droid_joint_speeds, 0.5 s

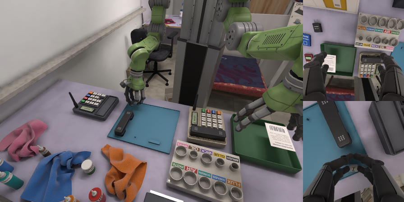R joints -21 -31 42 86 143 101 -98, 418 -97 45, 26 -1 -97, -5 -100 0, 0, tips 19 -6 146, 18 7 146, -18 17 147, -18 -18 147. L joints 37 -24 82 57 116 153 -166, 393 430 217, 0 0 -100, 42 -91 0, 126, tips 18 74 147, 18 -74 147, -18 -74 147, -18 74 147. Torso joints 779. Base. Camera 805 339 579, -57 -47 -68, -61 79 -3

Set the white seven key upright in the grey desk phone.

[0.14, 0.26, 0.02, -0.17, -0.55, 0.55, 1.21, 1.00, 0.000, 0.000, 0.000, 0.000, 0.000, 0.000, 0.000, 0.000, 0.000, 0.000, 0.000, 0.000, 0.00, 0.00, 0.00, 0.00, 0.00, 0.00, 0.00, 0.00, 0.000, 0.000, 0.000, 0.000, 0.000, 0.000, 0.000, 0.000, 0.000, 0.000, 0.000, 0.000, 0.000, 0.000, 0.000, 0.000]
